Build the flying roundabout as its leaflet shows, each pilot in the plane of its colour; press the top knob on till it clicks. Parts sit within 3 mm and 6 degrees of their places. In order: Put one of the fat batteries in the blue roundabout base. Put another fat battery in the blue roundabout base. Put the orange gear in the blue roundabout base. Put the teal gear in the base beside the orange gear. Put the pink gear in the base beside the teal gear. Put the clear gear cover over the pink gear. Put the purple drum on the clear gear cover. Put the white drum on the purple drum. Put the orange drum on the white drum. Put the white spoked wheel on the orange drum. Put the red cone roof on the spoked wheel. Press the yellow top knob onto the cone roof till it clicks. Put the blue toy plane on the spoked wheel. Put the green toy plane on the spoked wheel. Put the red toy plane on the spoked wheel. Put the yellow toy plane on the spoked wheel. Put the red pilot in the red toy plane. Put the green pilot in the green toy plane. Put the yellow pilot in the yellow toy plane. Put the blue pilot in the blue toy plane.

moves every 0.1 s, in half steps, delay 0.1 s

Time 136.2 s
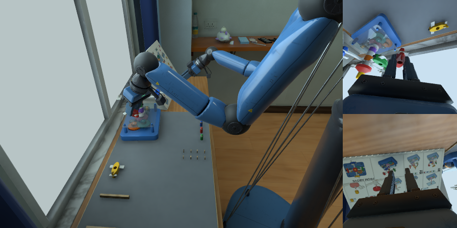C534 R507638543425566502498500400030e612605490 L458611423463589527440500420021e546601387

L495442586500470502500
L497450592500472502500
L499460596500472500500
L499470598500472500500
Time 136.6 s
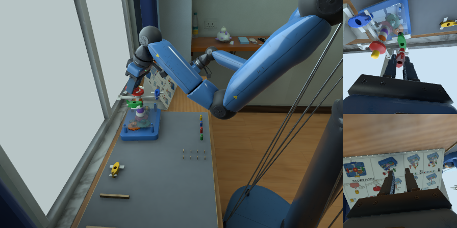C534 R507638543425566502498500400030e612605490 L457598443457589518460499408021e539595399

L501480600502472500500
L503494602502472498500
L503516598500472498500
L505538590500472498500
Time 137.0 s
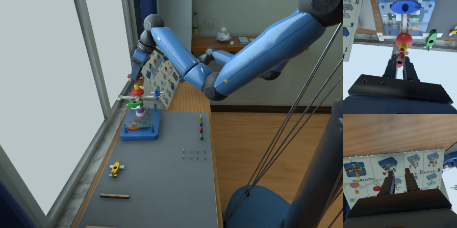C534 R507638543425566502497500400030e612605490 L457597468455589507484499401021e535584418

L506552574500478496500
L504556556500482496500
L502548534502488498500
L502534516
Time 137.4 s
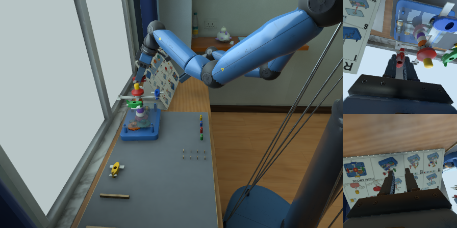C534 R507638543425566502498500400030e612605490 L458608481457590500498499400021e536579426

L500518502
L500506498500500500500
hold
hold
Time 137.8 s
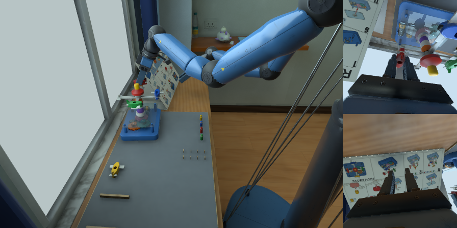C534 R507638543425566502498500400030e612605490 L458610481457590500499500400021e536579425

L502508500
L502516498
L502516498
L500512498
L500512500
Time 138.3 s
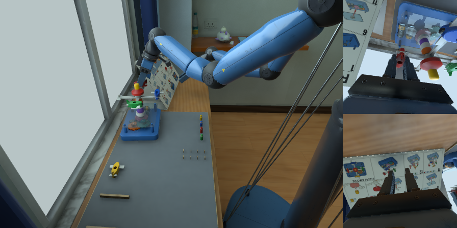C534 R507638543425566502498500400030e612605490 L458613481457590500499500400021e537580425

L500510500
L500506500
L500502500
hold
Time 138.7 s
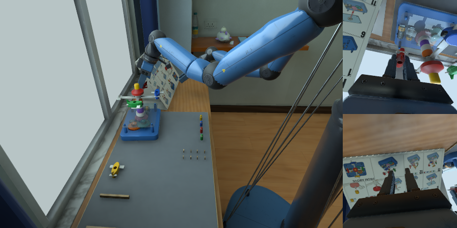C534 R507638543425566502498500400030e612605490 L458615481457590500499500400021e537580425

hold
L502498498500500500510
L502498498500500500508
hold
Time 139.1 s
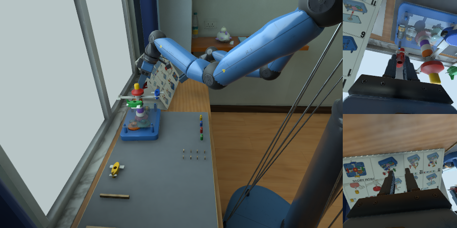C534 R507638543425566502498500400030e612605490 L458615481457590500498500400021e537581425

hold
hold
hold
hold
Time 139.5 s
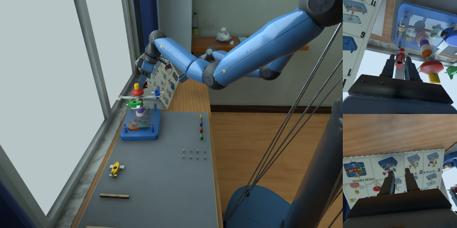C534 R507638543425566502498500400030e612605490 L458615481457590500498500400029e537581424

hold
L500480500
L496462498500498500500
L484454482500490500500
L472454462500480500504
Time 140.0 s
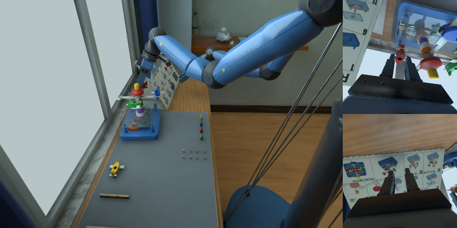C534 R507638543425566502498500400030e612605490 L458611481457590500499500400029e536580425

L460460444500472500500
L452470434500466500500
L452484426500462500500
L457492420500462500500
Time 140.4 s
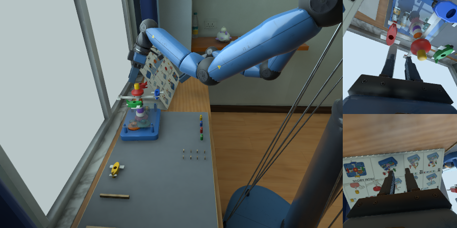C534 R507638543425566502498500400030e612605490 L450603470458590492519500402034e530576424

L467502414498464500500
L475510412498464500500
L481520408500464500500
L483526404502462500500
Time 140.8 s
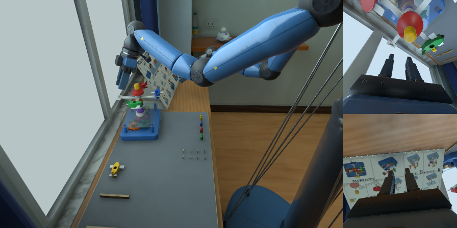C534 R507638543425566502498500400030e612605490 L442603452462590480546499411033e525575419

L485528400500462500500
L487530400500464498500
L491534400502464498500
L491536402502464500500
